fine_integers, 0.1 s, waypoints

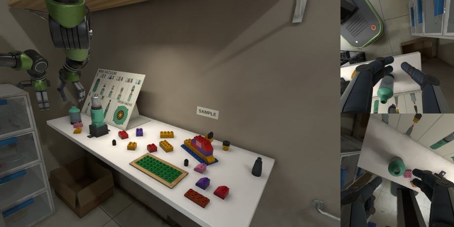R 477 174 137, 0 -1 -100, 17 -99 1, 65, tips 0 -42 146, 12 40 146, -12 40 146. L 400 277 101, 0 0 -100, 63 77 0, 15, tips 0 17 146, 12 -16 147, -12 -16 147. Base. Camera -255 -548 380, 91 24 -32, 27 -96 3
47729,17418,13683,31194,2702,-47,6519,0,-4189,14570,1152,4041,14624,-1151,4038,14626,39959,27699,10119,-10583,-29574,53,1542,0,1670,14576,1151,-1559,14664,-1152,-1605,14652,0,0,0

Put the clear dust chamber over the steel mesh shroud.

47790,17605,12800,31244,2838,27,6544,0,-4180,14576,1151,4056,14611,-1152,4075,14629,39914,27588,10171,-10582,-29574,32,1566,0,1722,14585,1151,-1644,14633,-1151,-1662,14659,23,25,3
